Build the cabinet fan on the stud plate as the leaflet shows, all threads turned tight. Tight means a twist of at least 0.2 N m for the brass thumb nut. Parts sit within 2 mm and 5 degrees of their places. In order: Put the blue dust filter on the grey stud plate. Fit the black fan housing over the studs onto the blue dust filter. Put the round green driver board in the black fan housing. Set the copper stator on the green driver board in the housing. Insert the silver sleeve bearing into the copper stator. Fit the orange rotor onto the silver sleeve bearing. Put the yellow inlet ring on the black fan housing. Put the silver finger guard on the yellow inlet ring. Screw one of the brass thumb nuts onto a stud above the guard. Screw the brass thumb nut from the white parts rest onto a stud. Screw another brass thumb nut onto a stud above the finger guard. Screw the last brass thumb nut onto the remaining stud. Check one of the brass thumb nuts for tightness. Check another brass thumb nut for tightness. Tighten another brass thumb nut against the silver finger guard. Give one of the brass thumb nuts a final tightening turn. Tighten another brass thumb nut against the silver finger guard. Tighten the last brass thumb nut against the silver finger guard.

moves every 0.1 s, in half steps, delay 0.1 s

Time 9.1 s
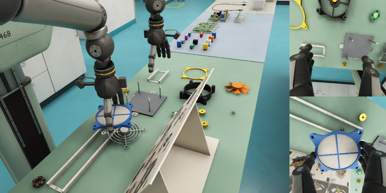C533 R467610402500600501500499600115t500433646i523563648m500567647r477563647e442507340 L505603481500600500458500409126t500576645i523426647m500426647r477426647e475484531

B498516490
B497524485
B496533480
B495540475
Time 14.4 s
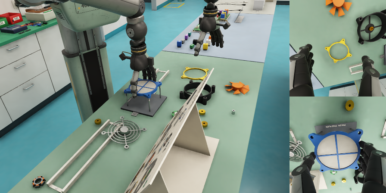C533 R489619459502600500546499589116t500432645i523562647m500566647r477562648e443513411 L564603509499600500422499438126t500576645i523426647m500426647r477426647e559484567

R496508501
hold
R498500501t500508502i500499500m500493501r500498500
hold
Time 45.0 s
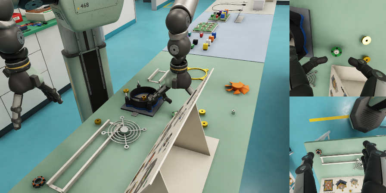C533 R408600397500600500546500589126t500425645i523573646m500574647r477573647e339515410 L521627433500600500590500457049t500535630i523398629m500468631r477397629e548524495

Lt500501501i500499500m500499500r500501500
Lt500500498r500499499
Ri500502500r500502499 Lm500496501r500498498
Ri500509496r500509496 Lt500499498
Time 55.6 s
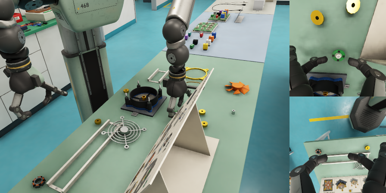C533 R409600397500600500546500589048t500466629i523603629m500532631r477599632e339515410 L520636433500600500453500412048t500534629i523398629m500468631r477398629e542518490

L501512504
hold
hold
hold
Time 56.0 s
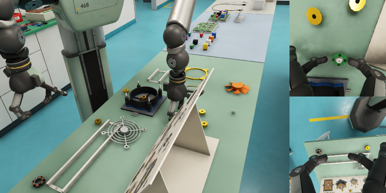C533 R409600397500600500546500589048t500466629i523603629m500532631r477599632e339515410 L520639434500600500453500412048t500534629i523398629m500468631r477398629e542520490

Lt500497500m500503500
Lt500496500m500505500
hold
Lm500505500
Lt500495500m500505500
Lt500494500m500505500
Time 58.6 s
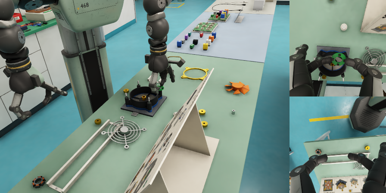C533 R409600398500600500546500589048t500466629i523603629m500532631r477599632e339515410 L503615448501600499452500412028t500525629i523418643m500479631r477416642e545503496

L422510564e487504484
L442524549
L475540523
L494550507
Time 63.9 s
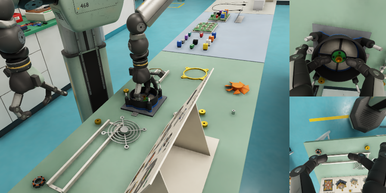C533 R409600397500600500546500589048t500466629i523603629m500532631r477599632e339515410 L489633460503600499458500409034t500529628i523418643m500477631r477417643e540517488

Lm500485503
Lt500509502
Lt500510502m500484502
hold
hold
Lm500483502
Lt500510502
hold
Lm500482502
hold
hold
Lm500481502
hold
hold
Lm500480502
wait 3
Lm500480502
hold
L500498504
L500496504m500479501
L501496504m500480502
L501496504t500510502
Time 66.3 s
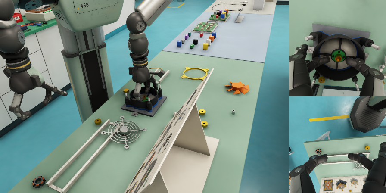C533 R409600397500600500546500589048t500466629i523603629m500532631r477599632e339515410 L489632460503600499458500409039t500529629i523418643m500473631r477417643e540516488

Lm500483502
Lm500484502
Lm500485502
Lm500486502
R500502496500498500500 L501490504
R501510482500492500500 L501468504m500487502
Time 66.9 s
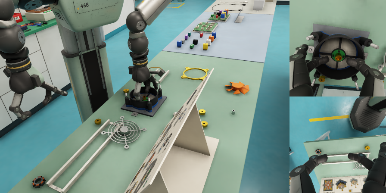C533 R409600397500600500546500589048t500466629i523603629m500532631r477599632e339515410 L489632460503600499458500409041t500530629i523418643m500472631r477417643e540516488

R504522462500484500500 L509442511t500502500i500479486m500495500r500481486
R505534438500476500500 L522416521t500495499m500507498e521432537
R507542422500470500500 L543416537t500493499m500510498
R507546417499466498500 L561436555t500494499m500509499r500493495
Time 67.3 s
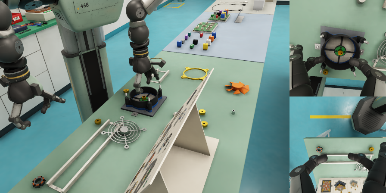C533 R409605389500600501536499593048t500466629i523603629m500532631r477599632e342514408 L491620462503600498458500409055t500536630i523404634m500463632r477404634e543507493

R509546415497464499500r500504496 L577458568501502502500t500497498m500506499
R507548417497466499500 L584474574t500499499
R506554431497472499500e548518474 L585482576501500502500m500502500e554486612
R503564449497480499500e539532480 L587482577t500498501m500501500e547488621
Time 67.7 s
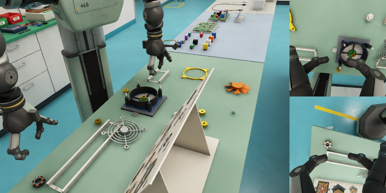C533 R411615370500600501511499599048t500466629i523603629m500532631r477599632e352514402 L507610474503600498457500410041t500531628i523398629m500472631r477397629e556499513

R502560473497488499500r500504496e528534484 L584482574t500498500m500501500e544508629
R501546491e518532491 L582482575t500498500e537524634
R500528500e509522496 L583482577501500502500
R499512503500500500500r500504496e505510496 L585482578
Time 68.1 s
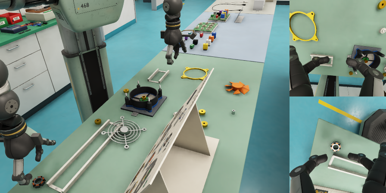C533 R411628362500600500500500600048t500466629i523603629m500532631r477599633e358521399 L525606490502600499457500409039t500529629i523398629m500473631r477397629e566500541

Re503504497 L585484576
L584484574
Rr500504496 L584482574502500499500
L584482574
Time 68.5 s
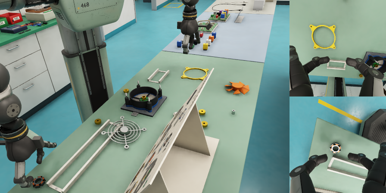C533 R411630362500600501500499600048t500466629i523603629m500532631r477598633e358522399 L544603506501600499458499409038t500529629i523398629m500473631r477397629e566505572

L571488564503500501500
L549496547
Rr500504496 L528500527
L512500513
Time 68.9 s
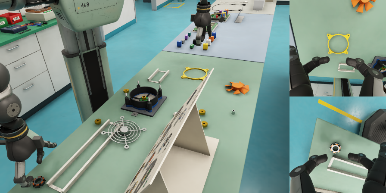C533 R412629362500600500500500600048t500466629i523603629m500532631r477598633e358522399 L559600519499600500457499410038t500529629i523398629m500473631r477397629e561514590

hold
hold
Rr500504496 L498498501
hold
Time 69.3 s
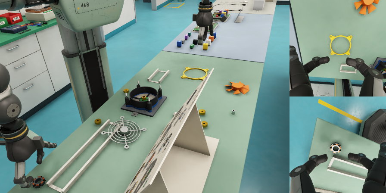C533 R412630362500600501500499600048t500466629i523603629m500532631r477598633e358522399 L561600520500600500457500410038t500529629i523398629m500473631r477397629e561515591

hold
R496500501 L498498501
Rr500504496
L498498501
hold
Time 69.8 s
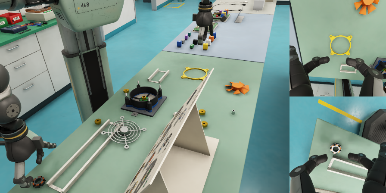C533 R411630362500600500500500600048t500466629i523603629m500532631r477597634e358522399 L561600520500600500457500409038t500529629i523398629m500473631r477397629e561515591

hold
hold
Rr500504497
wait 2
Rr500504496
R498502501500496500500 Lt500497500m500503500
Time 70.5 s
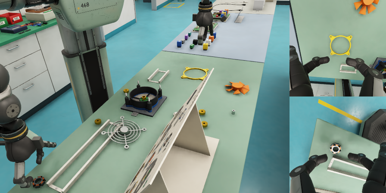C533 R411630362500600500500500600048t500466629i523603629m500532631r477600632e358522399 L561600520500600500457500409038t500529629i523398629m500473631r477397629e561515591

R499510498500488500500r500504497 Lt500496500m500505500
R500518496499482498500r500503498 Lt500496500m500505500
R499528496497482499500r500504497 Lt500496500m500505500
R499532498498488501500r500501499
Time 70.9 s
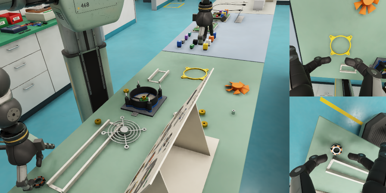C533 R411633361500600500491500600048t500466629i523603629m500532631r477602630e359523399 L561600520500600500457500409031t500526629i523398629m500477631r477397629e561515591

R500530500 Lt500497500
R498524501 Lt500501499m500501499
R498520501 Lt500499498i500502502m500505498r500502502
R499514503 Lt500499500i500500499m500501500r500500499
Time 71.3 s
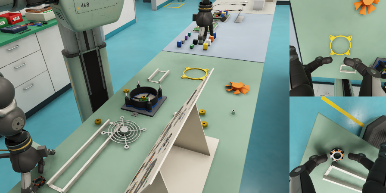C533 R411639361500600500487500599048t500466629i523603629m500532631r477602629e361526398 L561600520500600500457500409026t500524629i523397629m500480630r477397629e561515591

Lt500499500i500501500m500502500r500501500
Lt500498501i500499499m500498501r500499498
Li500496496r500496496
Lt500499500i500496496r500496496
Rt500503500m500497500 Li500496496
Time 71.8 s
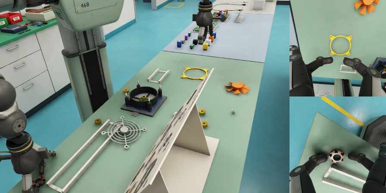C533 R411641361500600500487500599048t500466629i523603629m500532631r477602629e362526398 L561600520500600500457500409023t500522629i523400631m500481630r477401632e561515591

Rt500504500m500495500 Li500498498
Rt500504500
Rt500503500m500495500
Rt500506500m500495500 Lr500496496
Rm500495500
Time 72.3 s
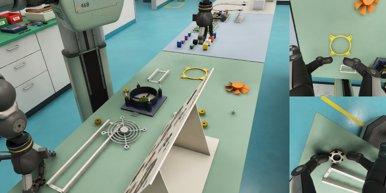C533 R411641361500600500487500599040t500469629i523603629m500527630r477602629e362526398 L561600520500600500457500409024t500522629i523401632m500480630r477402633e561515591

Rt500505500m500495500
Rt500499500m500499500
Rt500500499i500499501m500497499r500499501 Lr500496496
Rt500502498i500495504m500494497r500496503
Rt500504498i500494505m500492496r500494505
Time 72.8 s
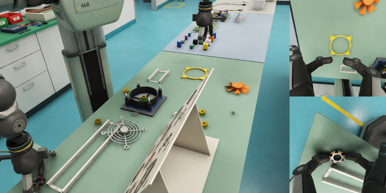C533 R411641361500600500487500599033t500472629i523602629m500523631r477602630e362526398 L561600520500600500457500409024t500522629i523401632m500480630r477402633e561515591

Ri500494505m500493497r500494505
Rt500506498i500494505m500492497r500494505 Lr500496496
Ri500494505m500492498r500494505
Ri500493505r500494505
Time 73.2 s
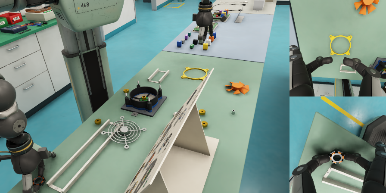C533 R411641361500600500487500599031t500473628i523595635m500522630r477598633e362526398 L561600520500600500457500409024t500522629i523401632m500480630r477402633e561515591

Ri500493504r500494505
Ri500493504r500492506 Lr500496496
R499494498i500493504r500491506
R499484498
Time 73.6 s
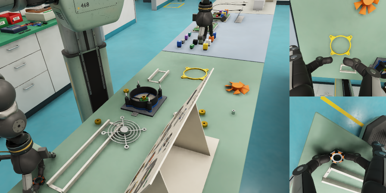C533 R411640362500600501487499599031t500473628i523589639m500522630r477597635e362526397 L561600520500600500457500409024t500522629i523401632m500480630r477403634e561515591

R505464502i500493504
R513442512499502498500i500493504r500493504
R532436530500506500500i500494503r500493504 Lr500496497
R556454553498510501500e519480494
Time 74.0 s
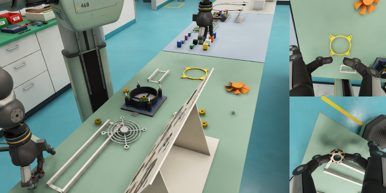C533 R413632363501600500489500599031t500473628i523582643m500522630r477587641e359524398 L561600520500600500457500409024t500522629i523401632m500480630r477403634e561515591

R577474568498514501500r500494503e538488487
R581486573500516500500e548496485 Lr500496496
R583486572500514500500e556496484
R580484571500514500500t500505499i500498500r500497501e565492485 Lr500496497
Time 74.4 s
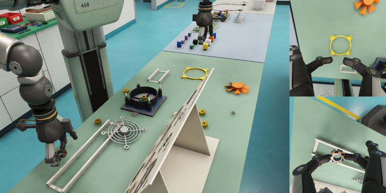C533 R430626377500600499499501600031t500473628i523579645m500522630r477580644e365521396 L561600520500600500458500409024t500522629i523401632m500480630r477400632e561515591

R578482574500514500500 Lr500497498
R576482577500514500500 Lr500496497
R575484580500514500500 Lr500499499
R571484579500514500500
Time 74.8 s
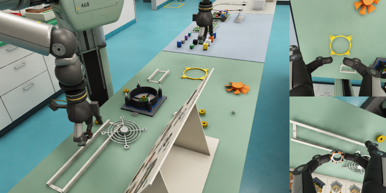C533 R447623392500600498509502600031t500473629i523577645m500522630r477578645e379520393 L561600520500600500457500409024t500522629i523401632m500480630r477398630e561515591

R567484581500516500500
R564484584502516499500e581492502
R561484587502514499500e587482508
R558484589500514500500e595476516
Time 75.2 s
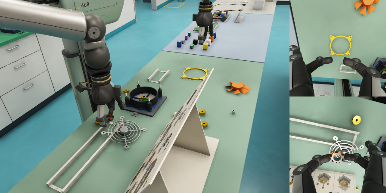C533 R463620410500600499520501598031t500473629i523577645m500522631r477578645e396520393 L561600520500600500457500409024t500522629i523401632m500480630r477398629e561515591

R554484590500514500500e589484518
R551482594499516498500e590482526
R549482595499516498500e593474533
R545484596500514500500e590482537
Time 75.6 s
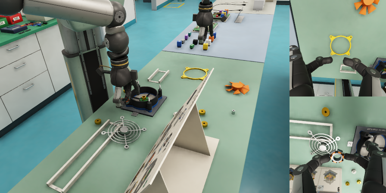C533 R475616430500600498531502595031t500473629i523577645m500522631r477578645e415515396 L561600520500600500457500409024t500522629i523401632m500480630r477398629e561515591

R547482595500514500500e592482547
R545484596500514500500e591476554
R541492585499514498500e580486554
R534510573502512499500
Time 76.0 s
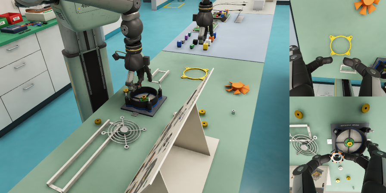C533 R486613451499600498541503591031t500473629i523577645m500522631r477578645e436510406 L561600520500600500457500409024t500522629i523401632m500480630r477398629e561515591

R521530547502506499500
R509544522
R499548503
R496548500
